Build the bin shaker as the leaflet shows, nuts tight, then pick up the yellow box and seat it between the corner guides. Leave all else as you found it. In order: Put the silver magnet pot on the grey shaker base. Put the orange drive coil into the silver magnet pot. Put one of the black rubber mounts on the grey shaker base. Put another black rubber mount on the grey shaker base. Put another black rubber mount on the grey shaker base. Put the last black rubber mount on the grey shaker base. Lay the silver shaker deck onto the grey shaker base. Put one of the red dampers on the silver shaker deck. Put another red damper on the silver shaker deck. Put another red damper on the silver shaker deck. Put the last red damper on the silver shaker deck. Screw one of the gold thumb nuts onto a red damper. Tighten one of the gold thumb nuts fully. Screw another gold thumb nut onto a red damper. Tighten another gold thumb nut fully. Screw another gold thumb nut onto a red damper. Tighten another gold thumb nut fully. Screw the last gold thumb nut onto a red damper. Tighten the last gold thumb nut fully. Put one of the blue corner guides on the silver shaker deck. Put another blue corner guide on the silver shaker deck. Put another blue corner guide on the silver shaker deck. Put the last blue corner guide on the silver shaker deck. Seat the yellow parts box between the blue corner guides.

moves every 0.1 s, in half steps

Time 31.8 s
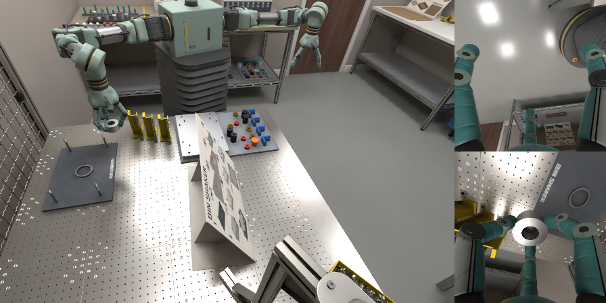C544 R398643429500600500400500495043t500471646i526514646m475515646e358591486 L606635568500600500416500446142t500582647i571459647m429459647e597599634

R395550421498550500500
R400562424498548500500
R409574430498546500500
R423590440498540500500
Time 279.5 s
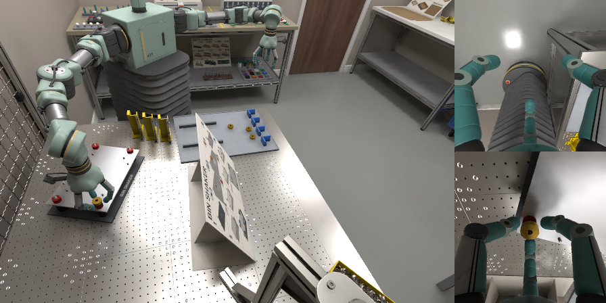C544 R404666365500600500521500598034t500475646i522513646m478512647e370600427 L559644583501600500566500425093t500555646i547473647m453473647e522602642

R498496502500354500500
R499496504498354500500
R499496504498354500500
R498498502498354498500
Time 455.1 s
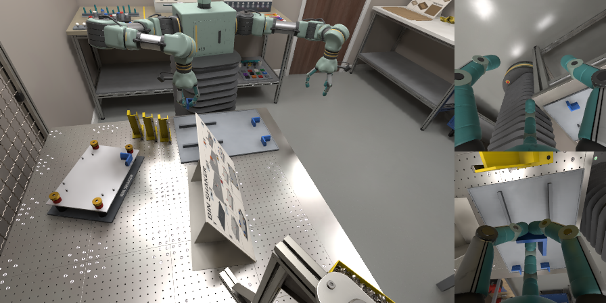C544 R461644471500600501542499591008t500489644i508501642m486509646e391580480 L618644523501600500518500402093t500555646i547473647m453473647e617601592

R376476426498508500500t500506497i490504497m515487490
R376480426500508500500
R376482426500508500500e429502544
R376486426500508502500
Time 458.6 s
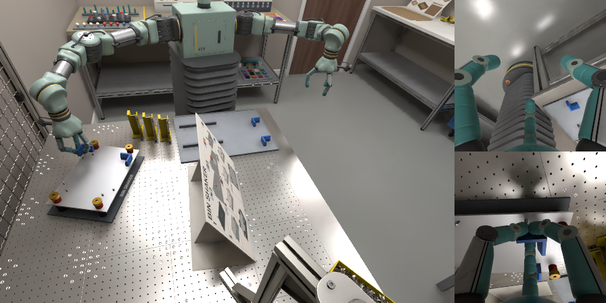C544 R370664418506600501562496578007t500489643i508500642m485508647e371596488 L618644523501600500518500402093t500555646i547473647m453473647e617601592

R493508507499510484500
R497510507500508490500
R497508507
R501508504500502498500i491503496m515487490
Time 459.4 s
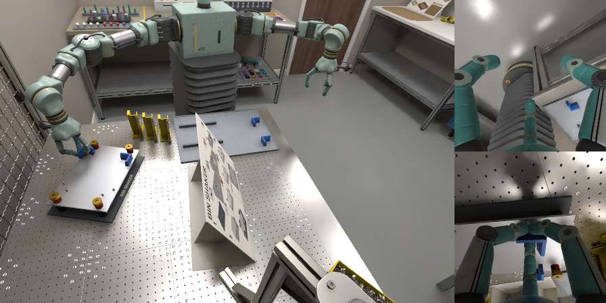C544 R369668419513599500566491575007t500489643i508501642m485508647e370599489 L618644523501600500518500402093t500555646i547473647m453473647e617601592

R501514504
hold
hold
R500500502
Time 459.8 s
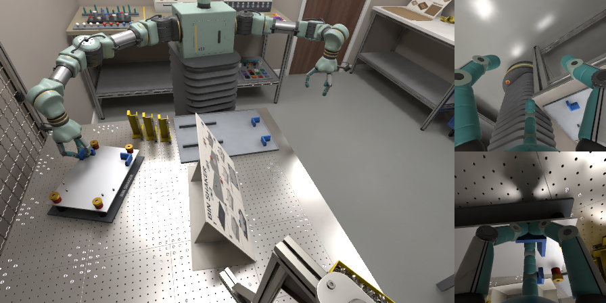C544 R369670419513599500565491575007t500489644i508500642m485508646e371600489 L618644523501600500518500402093t500555646i547473647m453473647e617601592

hold
Ri491504497m515487490
hold
Rt500503499i496501499m508493496 L500498502
Rt500500499i500500499m501500500
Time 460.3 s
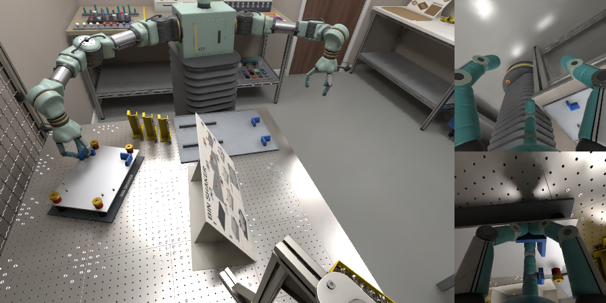C544 R369670419513599500565491575008t500489644i508501642m485508647e371600488 L618644523501600500518500402093t500555646i547473647m453473647e617601592

Rt500498500i501501500m499501500
Rt500497500i502502500m498501499
Rt500496500i503502500m497501499
Rt500494501i507505502m497501500
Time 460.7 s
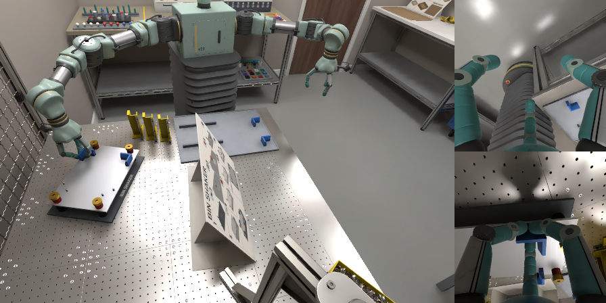C544 R369671419513599500565491575012t500486644i509501642m483510647e371600488 L618644523501600500518500402093t500555646i547473647m453473647e617601592

Rt500494502i508507503
Rt500495502i507507503m499501500
R501484504t500496502i504505503
R501462504i503503502
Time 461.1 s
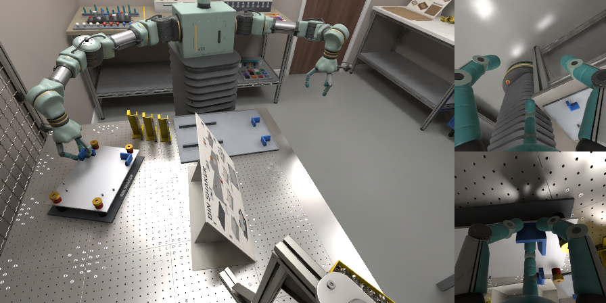C544 R369670419513599500565491575026t500479646i518509645m481511647e371600488 L618644523501600500518500402093t500555646i547473647m453473647e617601592

R514436508500498500500i502502501
R540418515500494500500t500499500e489452514
R572418525500488500500t500498500i501502500m499501500
R602430533500484502500
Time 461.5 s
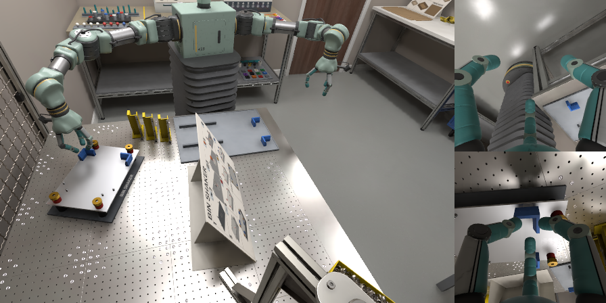C544 R375659420513599500563491577029t500477646i520511646m480511647e368594491 L618644523501600500518500402093t500555646i547473647m453473647e617601592

R620448540500482502500
R628462542501480504500
R632470542500480502500
R634476541500480502500
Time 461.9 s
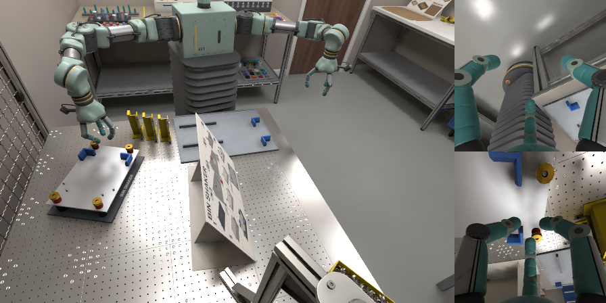C544 R395652426511599502555493583031t500476647i520512646m480512647e367590493 L618644523501600500518500402093t500555646i547473647m453473647e617601592

R634478541498480502500
R635482543498480502500
R635484543500480502500
R635486543500480502500e556480465
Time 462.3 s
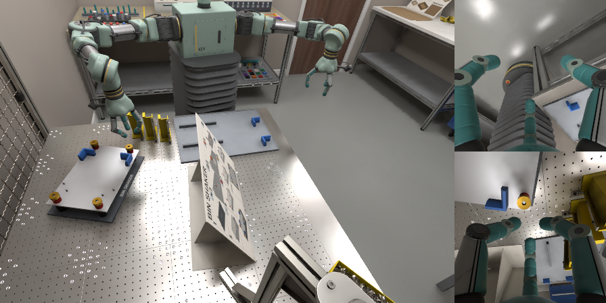C544 R418649432509600502545494589031t500476647i520512646m480512647e372587489 L618644523501600500518500402093t500555646i547473647m453473647e617601592

R634490541500480502500e566480461
R632490542498480500500e572480460
R632492542500480500500
R633494544500480500500
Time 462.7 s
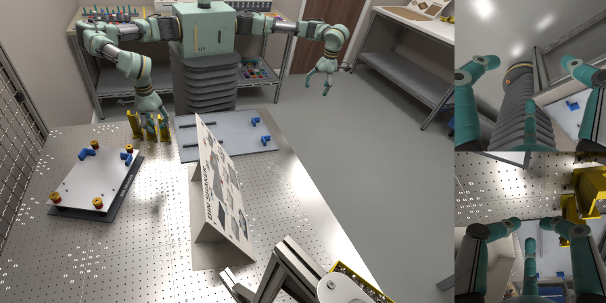C544 R440648438507600503535495594031t500476647i520512646m480512647e382584483 L618644523501600500518500402093t500555646i547473647m453473647e617601592

R635496543498480502500
R635500543498480502500
R634500541498480502500
R632502542498480500500
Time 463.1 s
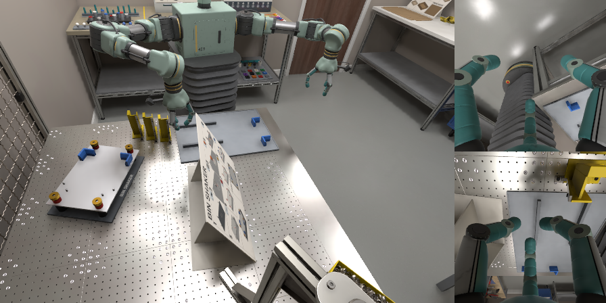C544 R463648445505600503524496597031t500476647i520512646m480512647e397582476 L618644523501600500518500402093t500555646i547473647m453473647e617601592

R632502542498480500500
R632504542498480500500
R632506542498480500500
R632508542498480502500
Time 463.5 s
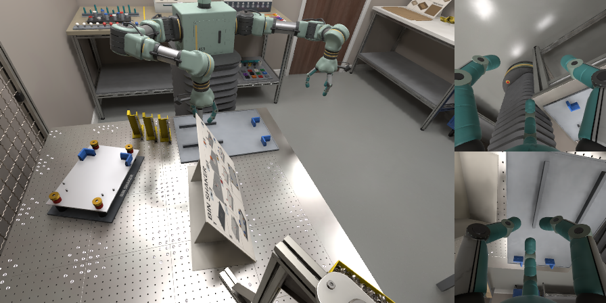C544 R485649451504600502512497599031t500476647i520512646m480512647e416582472 L618644523501600500518500402093t500555646i547473647m453473647e617601592

R630510542498480502500
R630512542498480500500
R630516542498480500500
R630518542498480500500
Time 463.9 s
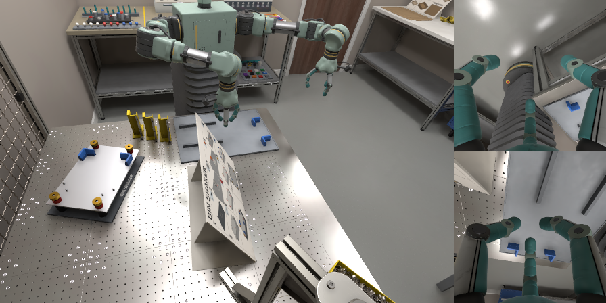C544 R508651457502600502501498600031t500476647i520512646m480512647e438583472 L619644523501600500518500402093t500555646i547473647m453473647e617601592

R630522540498480500500
R628526540498480500500
R626532541498480500500
R624540539496480501500
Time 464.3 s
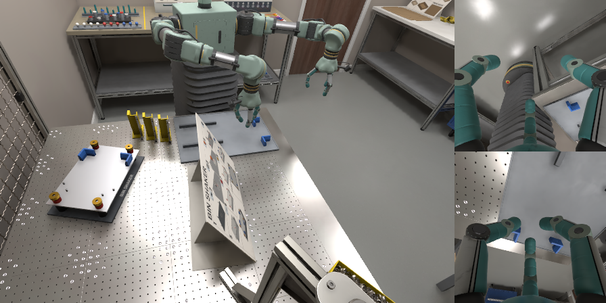C544 R530656463501600502489498599031t500476647i520512646m480512647e461587477 L619644523501600500518500402093t500555646i547473647m453473647e617601592

R619550538496480501500
R611562536496482499500
R587566530498486498500
R555564520498490498500
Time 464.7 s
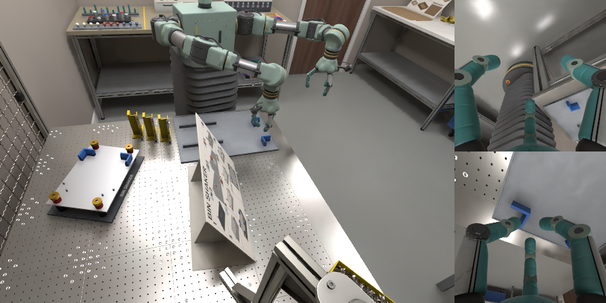C544 R549666468500600501478499598031t500476647i520512646m480512647e482595488 L619644523501600500518500402093t500555646i547473647m453473647e617601592

R526548509
R507528505
hold
hold
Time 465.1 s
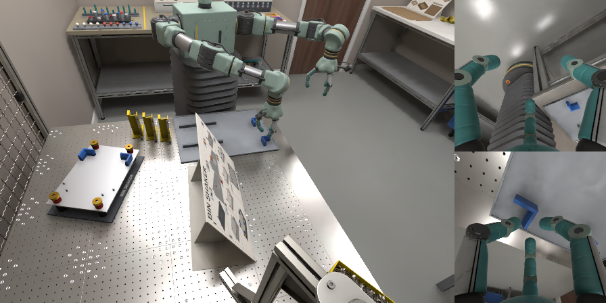C544 R553672469500600500476500597031t500476647i520512646m480512647e486601492 L618644523501600500518500402093t500555646i547473647m453473647e617601592

hold
hold
hold
hold
R492496502
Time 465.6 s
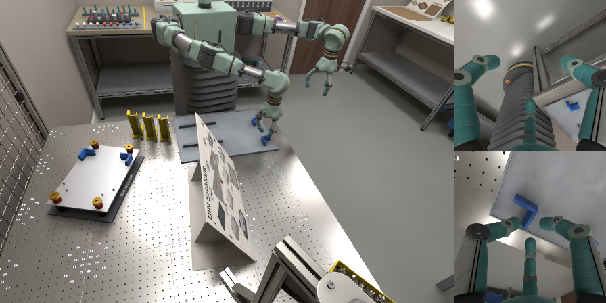C544 R553672469500600500476500597031t500476647i520512646m480512647e486601492 L618644523501600500518500402093t500555646i547473647m453473647e617601592

R490496502
hold
hold
hold
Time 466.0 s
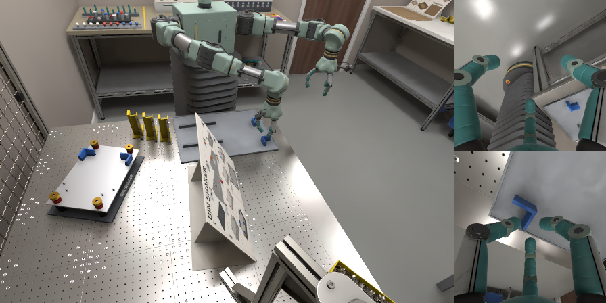C544 R553672469500600500476500597031t500476647i520512646m480512647e486600491 L618644523501600500518500402093t500555646i547473647m453473647e617601592

R496512503
R498526502500498500500
R498542502
R498546502
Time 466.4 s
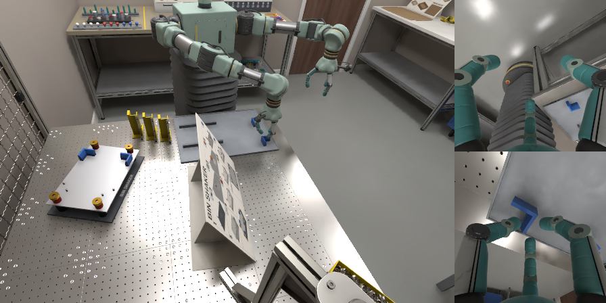C544 R553676469500600500476500597031t500476647i520512646m480512647e486603492 L618644523501600500518500402093t500555646i547473647m453473647e617601592

R496542503500500500500
R494530503
R494516503
hold
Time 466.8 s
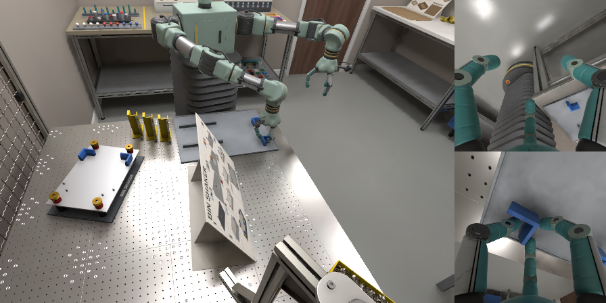C544 R553682469500600500476500597031t500476647i520512646m480512647e487607493 L619644523501600500518500402093t500555646i547473647m453473647e617601592

hold
Rt500504500i497498500m504498500
Rt500505500i492495500
Rt500505500i497498500m504497500
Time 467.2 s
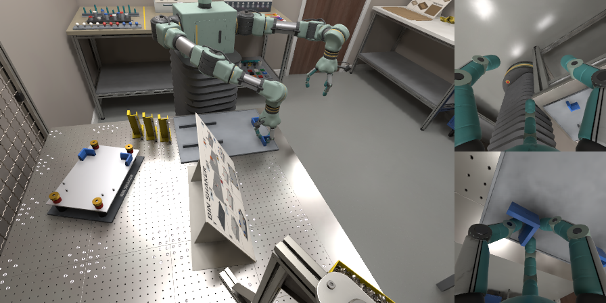C544 R553682469500600500476500597025t500479647i517510646m482511647e487608493 L618644523501600500518500402093t500555646i547473647m453473647e617601592

Rt500505500i496497500m504497500
Rt500505500i497498500m504497500
Rt500502499i496498499m504498499
Rt500507496i491495495m509495495
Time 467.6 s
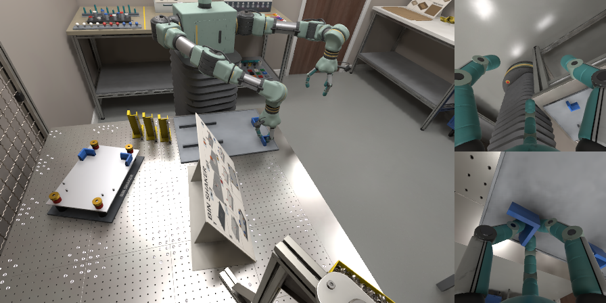C544 R553682469500600500476500597017t500483647i513508647m486508647e487608493 L618644523501600500518500402093t500555646i547473647m453473647e617601592

Rt500511493i487491491m513492491
Rt500512494m511492492
Rt500513494i493491495m507492495
Ri495491497m504492497
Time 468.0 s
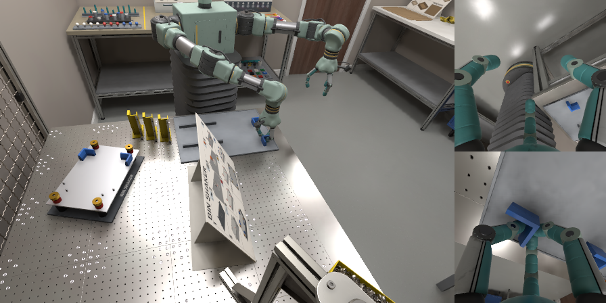C544 R553682469500600500476500597008t500484645i507507643m493507643e487608493 L618644523501600500518500402093t500555646i547473647m453473647e617601592

hold
Rm503491497
Rt500512494i492492493m508493494
hold
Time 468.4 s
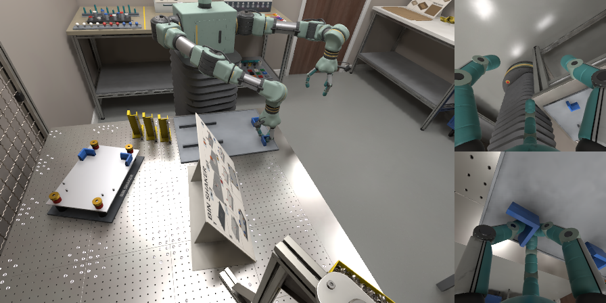C544 R553682469500600500476500597007t500484646i506507644m493507643e487608493 L618644523501600500518500402093t500555646i547473647m453473647e617601592

R492484502
R488460500500498500500
R471430497500496500500
R448406494500492500500
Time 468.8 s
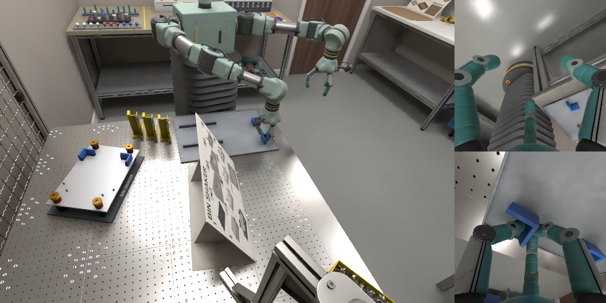C544 R552678469500600500475500597007t500484646i506507643m493507643e485604491 L619644523501600500518500402093t500555646i547473647m453473647e617601592

R420396489500490500500
R397400483500488500500
R382412480500486500500
R371424478502486500500
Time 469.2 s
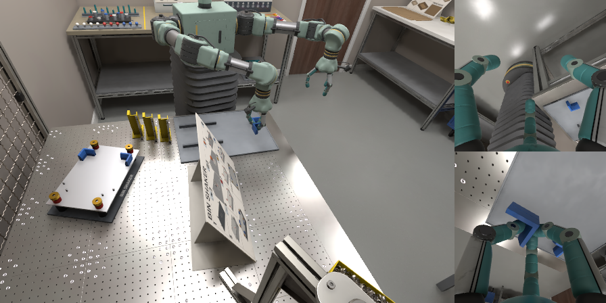C544 R537662466500600499469501595007t500484646i506507643m493507643e468590480 L618644523501600500518500402093t500555646i547473647m453473647e617601592

R365436477502484502500
R361444476502484502500
R359452474500484502500
R359458474500484500500
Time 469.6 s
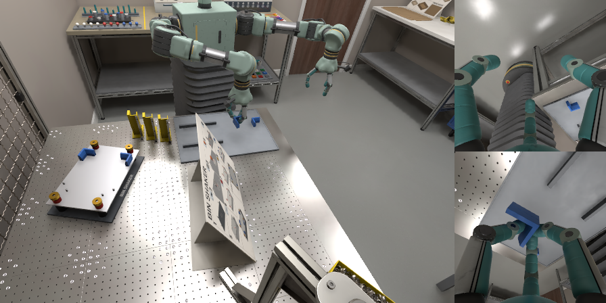C544 R515652463500600500460500592007t500484646i506507643m493507643e446581474 L618644523501600500518500402093t500555646i547473647m453473647e617601592

R357462475500482500500
R357466475500482500500
R356470473500482502500
R356474473500484502500
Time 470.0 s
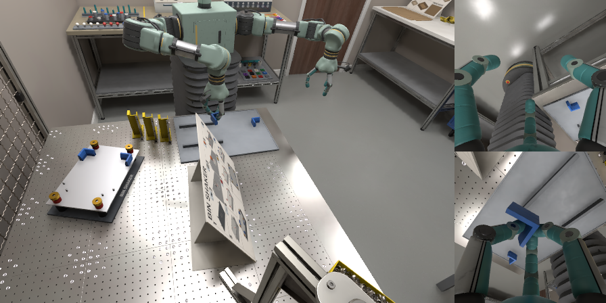C544 R492647458501600499451501587007t500484646i506507643m493507643e422576473 L618644523501600500518500402093t500555646i547473647m453473647e617601592

R354476473500484502500
R355478475500484500500
R354482473500484500500
R354484473500482500500
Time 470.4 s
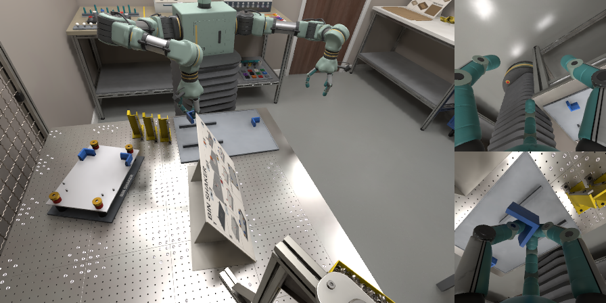C544 R468643454501600499443501582007t500484646i506507643m493507643e401575477 L618644523501600500518500402093t500555646i547473647m453473647e617601592

R354488473500482502500
R355488475500482502500
R354492473500484502500
R354494473500484502500
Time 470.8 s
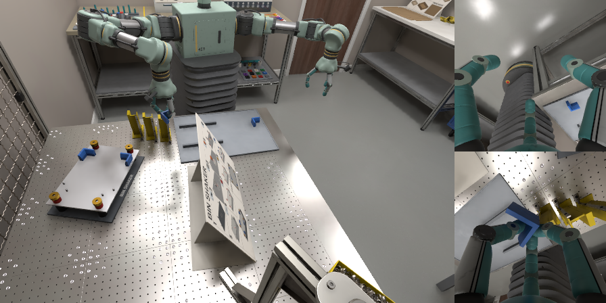C544 R443642450500600500435500576007t500484646i506507643m493507643e382576485 L618644523501600500518500402093t500555646i547473647m453473647e617601592

R354496473500484500500
R355498475500484500500
R355500475500484500500
R356502473500482502500
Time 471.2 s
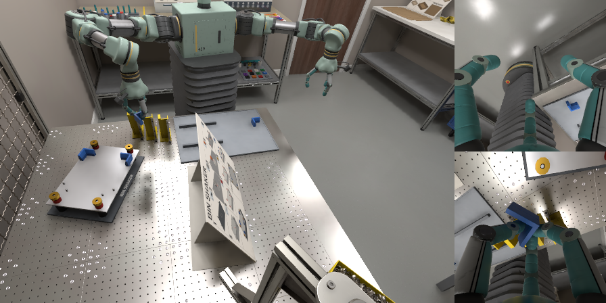C544 R422642446501600500429501571007t500484646i506507643m493507643e367580494 L618644523501600500518500402093t500555646i547473647m453473647e617601592

R356506473500482502500
R356508473500482502500e452540538
R357512475498484502500
R357514475498484500500
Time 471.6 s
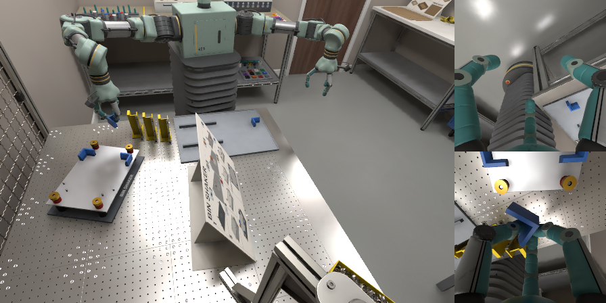C544 R395643441501600500422500562007t500484646i506507643m493507643e358586502 L618644523501600500518500402093t500555646i547473647m453473647e617601592

R357518475498482502500
R357522475500482502500
R359528476500482502500
R361536476500484500500
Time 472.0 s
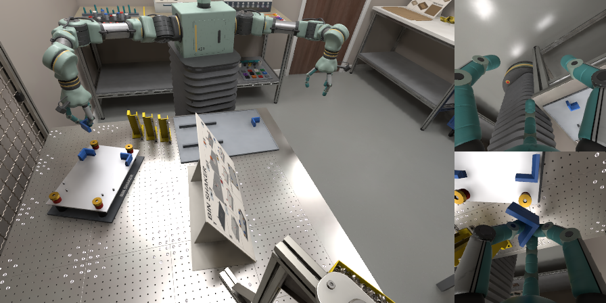C544 R374647437501600500417500556007t500484646i506507643m493507643e355590505 L618644523501600500518500402093t500555646i547473647m453473647e617601592

R367546477498484500500
R375558477498484500500
R399564483498486502500
R431564489
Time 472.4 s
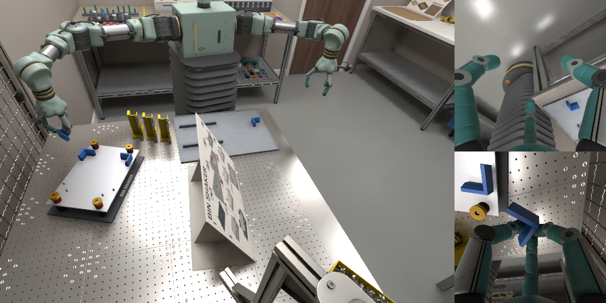C544 R350657433501600501412501547007t500484646i506507643m493507643e356593503 L618644523501600500518500402093t500555646i547473647m453473647e617601592

R462548495498494502500
R485526499
hold
hold
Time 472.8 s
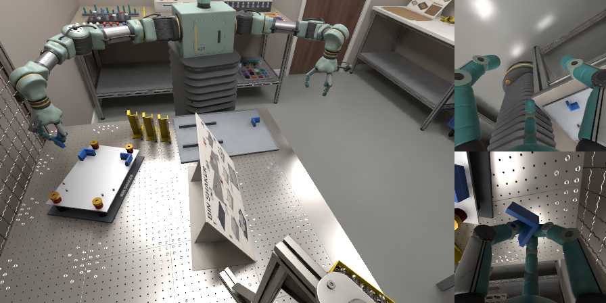C544 R345664432500600500410500544007t500484646i506507643m493507643e357595501 L618644523501600500518500402093t500555646i547473647m453473647e617601592

hold
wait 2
R503496504
R505496503
hold
